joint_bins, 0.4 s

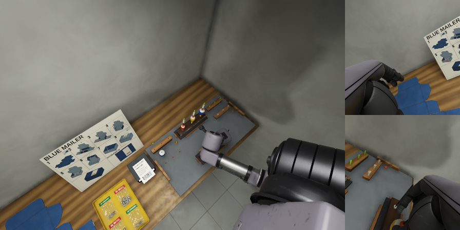R joints -31 16 108 -22 -92 124, 189 -460 158, 9 -6 -99, -40 -92 2, 10, tips 15 29 124, 22 64 126, 5 44 74, -11 40 66, -27 38 59. L joints 3 26 131 21 -94 17, 450 340 395, 0 0 -100, -100 0 0, 96, tips 15 12 123, 26 -105 124, 5 -106 125, -16 -106 122, -40 -102 103. Torso joints 751. Base. Head -54 60. Camera 199 -54 987, 29 -40 -87, -81 -58 0

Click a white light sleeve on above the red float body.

129 154 126 147 131 124 26 128 128 128 128 128 128 128 128 128 128 128 128 128 128 128 128 128 128 128 128 128 255 128 128 128 128 128 128 128 128 128 128 128 128 128 128 128 128 128 128 128 128 128
